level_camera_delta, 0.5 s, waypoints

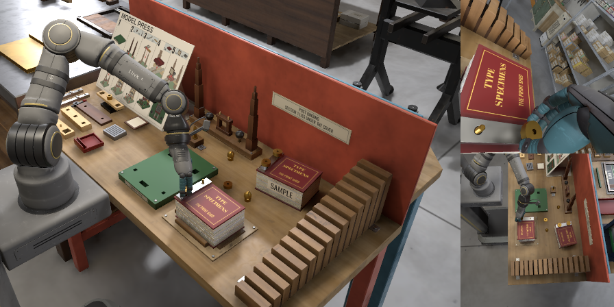R -93 784 892, 0 100 0, 14 0 -99, 19, tips 12 23 104, 18 54 105, 3 55 105. Base. Camera 1765, 2 60 80, 100 -3 0

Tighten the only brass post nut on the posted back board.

R499500500500626500486t503510497i499493498m500496499 B500500500
